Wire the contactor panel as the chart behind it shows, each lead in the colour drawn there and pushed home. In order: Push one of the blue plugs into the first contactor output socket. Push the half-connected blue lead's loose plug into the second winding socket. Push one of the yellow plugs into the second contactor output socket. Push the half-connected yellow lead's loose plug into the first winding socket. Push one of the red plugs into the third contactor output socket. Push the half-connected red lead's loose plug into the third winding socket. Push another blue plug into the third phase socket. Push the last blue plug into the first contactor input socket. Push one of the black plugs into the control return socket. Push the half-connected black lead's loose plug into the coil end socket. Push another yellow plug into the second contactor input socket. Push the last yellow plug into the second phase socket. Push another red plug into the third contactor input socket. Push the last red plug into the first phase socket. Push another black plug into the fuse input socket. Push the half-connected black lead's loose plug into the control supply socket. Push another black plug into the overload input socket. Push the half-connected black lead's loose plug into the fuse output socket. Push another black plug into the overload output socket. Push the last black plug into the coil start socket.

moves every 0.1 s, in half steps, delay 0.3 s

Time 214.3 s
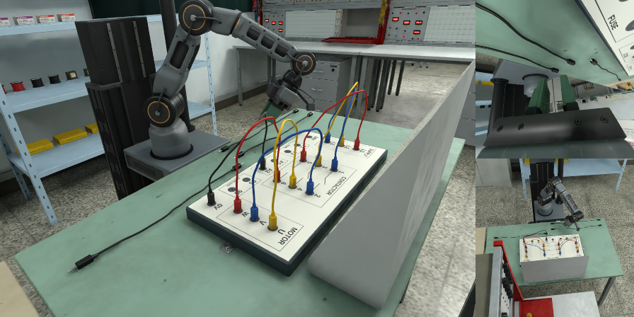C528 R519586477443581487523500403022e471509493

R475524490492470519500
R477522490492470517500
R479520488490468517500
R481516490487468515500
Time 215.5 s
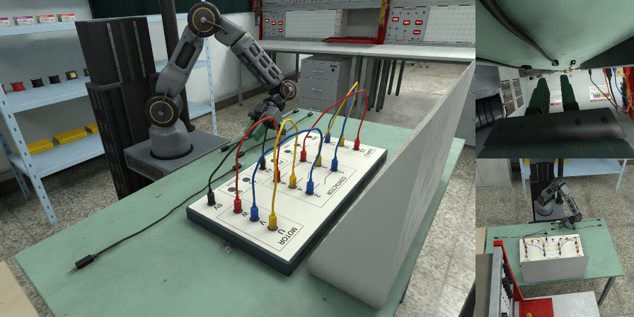C528 R507598472442554439573500432022e475512499

hold
R500500500500498500500
hold
hold
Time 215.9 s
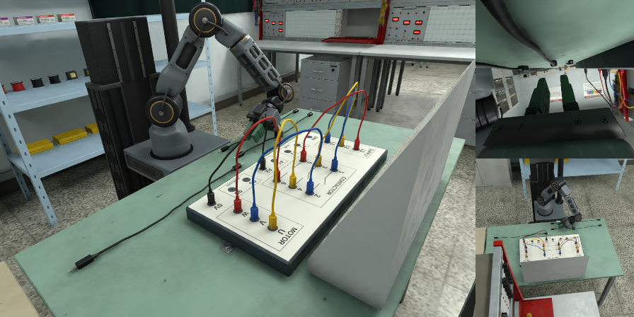C528 R507599471445550433577500436022e476512500

hold
hold
R489504487
R477506472
R466506459
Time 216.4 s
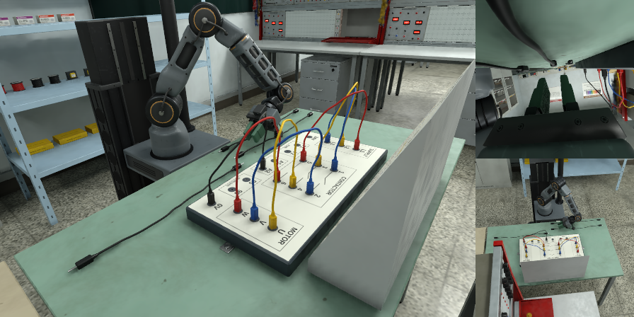C528 R507599471445550433578500437022e475512500

R461508454
R470518465
R486528483
R495526494
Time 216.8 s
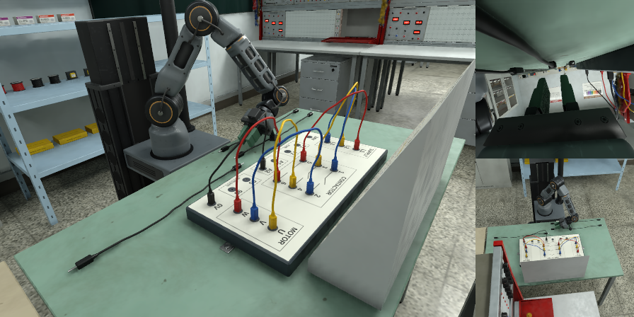C528 R501600464445550433578500437022e473511498

R498520498
hold
hold
R500502500500500500478
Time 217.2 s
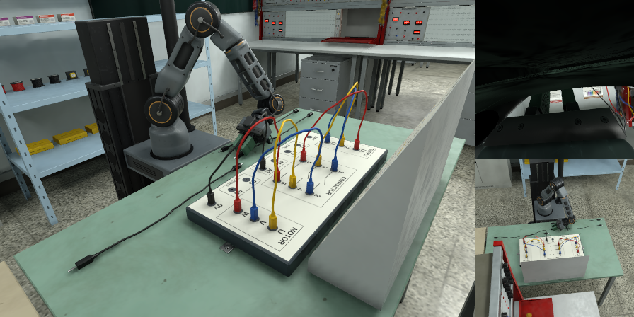C528 R498605460445550433578500437022e475511496

hold
hold
hold
R500502500502500500500
hold
